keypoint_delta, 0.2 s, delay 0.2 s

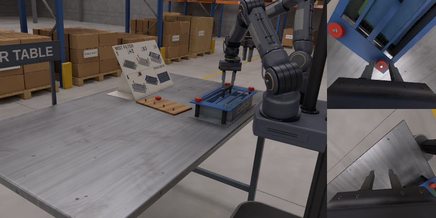R 512 298 1830, 0 100 0, 39 0 -92, 39. L 369 399 1620, 0 100 1, -100 0 -7, 40. Base. Camera 491, 2 33 94, 100 -5 0

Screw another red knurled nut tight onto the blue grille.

L500501500496499490503499510 B500500500
